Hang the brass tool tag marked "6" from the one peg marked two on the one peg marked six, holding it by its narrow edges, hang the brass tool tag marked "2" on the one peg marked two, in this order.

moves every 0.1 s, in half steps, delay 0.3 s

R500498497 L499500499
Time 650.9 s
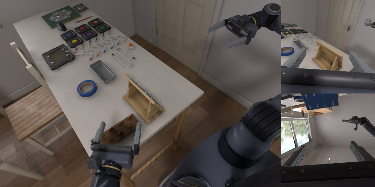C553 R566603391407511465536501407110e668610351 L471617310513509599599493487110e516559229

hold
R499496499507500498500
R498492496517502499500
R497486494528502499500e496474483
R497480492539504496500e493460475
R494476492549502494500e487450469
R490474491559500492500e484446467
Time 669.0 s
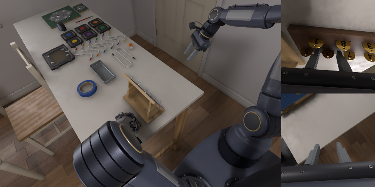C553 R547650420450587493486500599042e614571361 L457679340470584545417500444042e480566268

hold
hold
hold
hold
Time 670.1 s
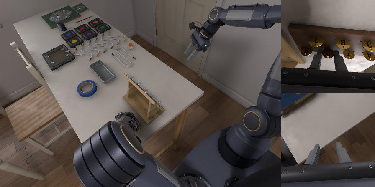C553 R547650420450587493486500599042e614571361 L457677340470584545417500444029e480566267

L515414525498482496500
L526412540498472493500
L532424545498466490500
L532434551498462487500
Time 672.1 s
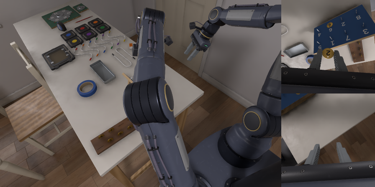C553 R547650420450587493486500599042e614571361 L486626379472596504514508401029e496571297

L552592494500466489500
L552598491498468490500
L549596488498468490500e501520525
L538590486498470490500
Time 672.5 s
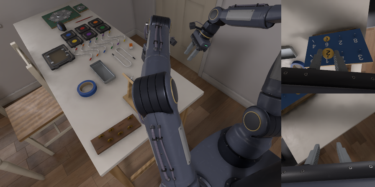C553 R547650420450586493486500599042e614571361 L497639381479598497539505408029e500575305

L520580481500476492500
L500558476500486494500
L482534472
L475514477501498499500
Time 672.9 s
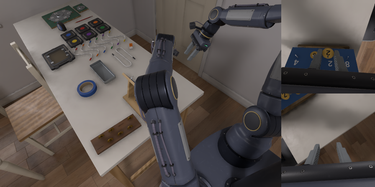C553 R547650420450586493486500599042e614571361 L505657380486599492556501417029e501579309

L482508484
L490504491
hold
hold
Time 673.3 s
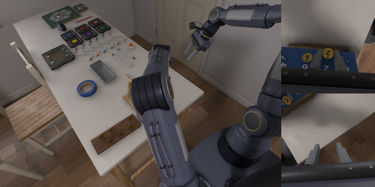C553 R547650420450586493486500599042e614571361 L503666375489599491562500421029e498578308

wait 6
L494500495
L491504492
L490504491
L493502493
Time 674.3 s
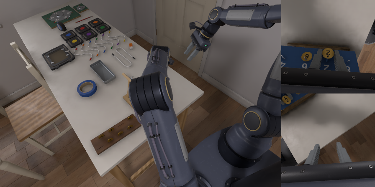C553 R547650420450586493486500599042e614571361 L502666375489599491562500421029e498578308

L494500495
L495502493
L494502492
L494502492
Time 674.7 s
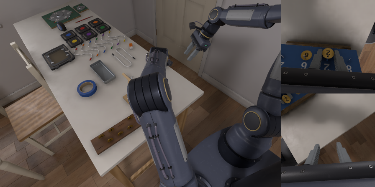C553 R547650420450586493486500599042e614571361 L500667374489599491562500421029e497578307

L493502493
L493502493
hold
hold
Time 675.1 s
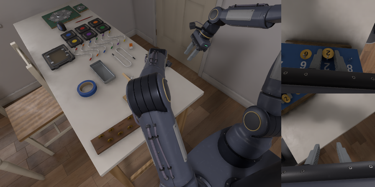C553 R547650420450586493486500599042e614571361 L499668373489599491562500421029e496578307

hold
L500498497500500500513
hold
hold
hold
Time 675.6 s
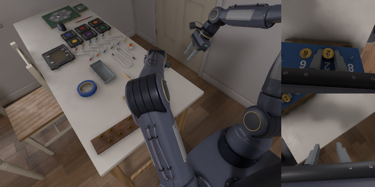C553 R547650420450586493486500599042e614571361 L498668372489599491562500421029e496577306

L501498499
L507494504
L517488511
L531476520
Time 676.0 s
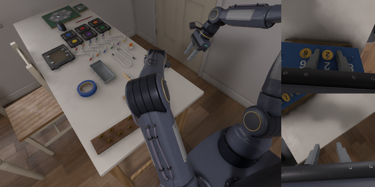C553 R547650420450586493486500599042e614571361 L498668372489599491562500421042e496577306

L541462527
L544444532
L541432529
L536430525
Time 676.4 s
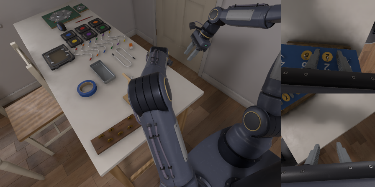C553 R547650420450587493486500599042e614571361 L501666375489599491562500421042e498578308

L531440520
L522456515
L512474508
L504486501
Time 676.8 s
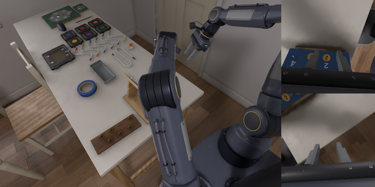C553 R547650420450586493486500599042e614571361 L510654381489599491562500421042e504579310

L501494499
hold
hold
hold
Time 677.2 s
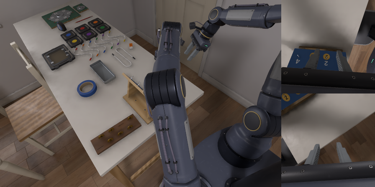C553 R547650420450586493486500599042e614571361 L513647384489599491562499421042e506580312

hold
hold
hold
hold
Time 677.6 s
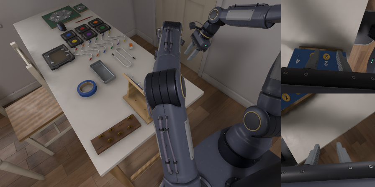C553 R547650420450586493486500599042e614571361 L513647384489599491562500421042e506580312

hold
hold
hold
hold
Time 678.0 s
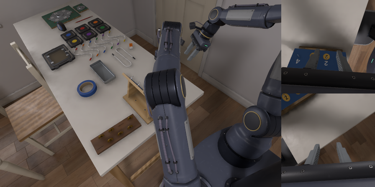C553 R547650420450586493486500599042e614571361 L513647384489599491562500421042e506580312

done
